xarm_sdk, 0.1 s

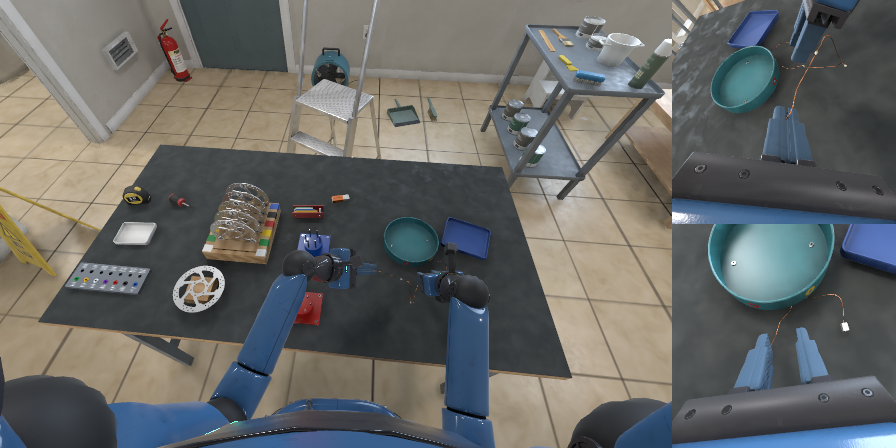R 489 -242 846, 57 10 -82, 17 -98 0, 30. L 480 -75 899, 30 -76 -57, -88 0 -47, 2. Base. Camera 104 3 1611, 59 2 -81, 4 -100 0
right.set_servo_cartesian([489.1, -242.1, 846.0, 179.9, -35.2, 10.1])
right.set_gripper_position(271)
left.set_servo_cartesian([479.7, -75.4, 898.8, -140.7, -42.0, -118.9])
left.set_gripper_position(17)
base.move(0.0, 0.0, 0.0)

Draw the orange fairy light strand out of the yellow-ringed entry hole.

right.set_servo_cartesian([492.3, -231.8, 843.0, 180.2, -32.7, 7.9])
left.set_gripper_position(2)
